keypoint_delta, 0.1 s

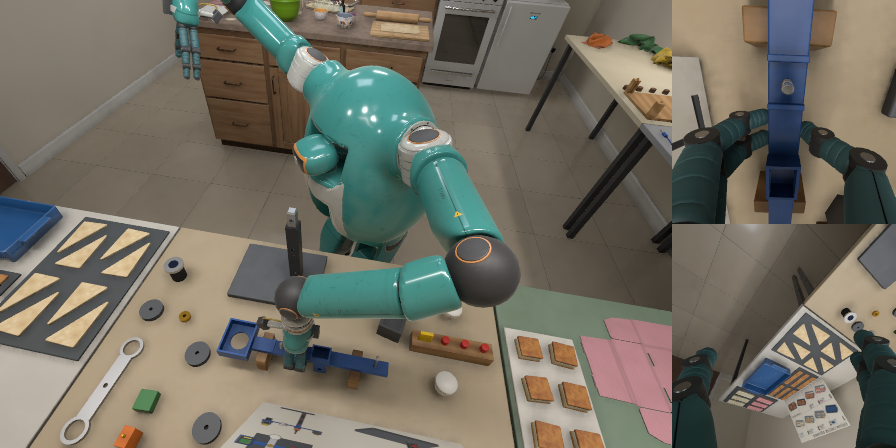R -368 351 878, -23 96 -13, 49 0 -87, 126, tips 0 -75 146, 12 74 147, -12 74 147. L -49 742 302, 0 100 0, 19 0 98, 25, tips 0 22 145, 12 -20 147, -12 -20 147. Base. Camera 805, 3 73 68, 100 -4 0

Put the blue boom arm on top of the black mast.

R500500500 L499472501497500484503500515t500477490i500517493m500519493
